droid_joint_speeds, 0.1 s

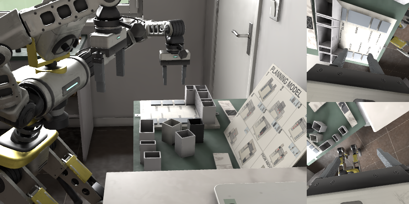R joints 163 34 -132 82 -38 108 -146, 367 -238 329, 0 0 -100, 0 -100 0, 110. L joints 126 61 -105 106 -69 102 -23, 394 288 141, 0 0 -100, -93 -38 0, 60. Torso joints 220. Base. Camera 737 -1050 648, -28 87 -40, 95 30 0

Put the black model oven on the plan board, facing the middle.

[0.00, 0.01, 0.00, 0.00, -0.01, 0.00, -0.01, 0.00, -0.35, -0.68, 0.02, -0.32, -0.04, -0.38, 0.27, 0.46, 0.000, 0.000, 0.000, 0.00]
